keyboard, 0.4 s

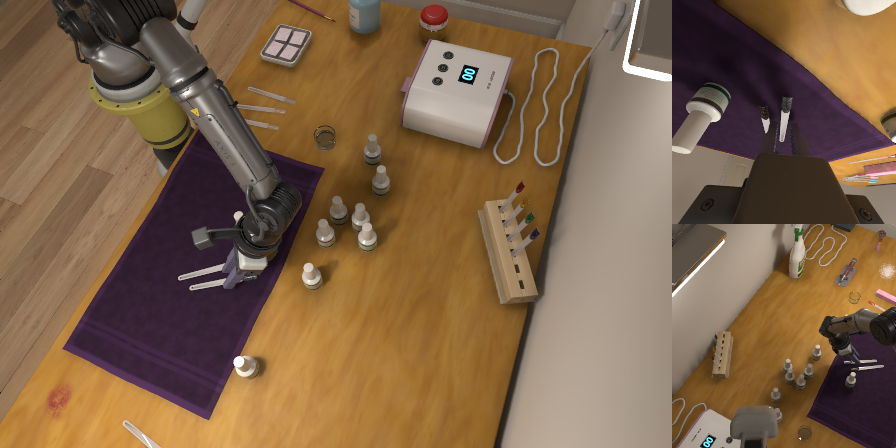R -243 746 273, -51 85 -9, 17 0 -98, 18. Camera 775, -7 89 44, 100 7 0

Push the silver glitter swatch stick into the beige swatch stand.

> f7
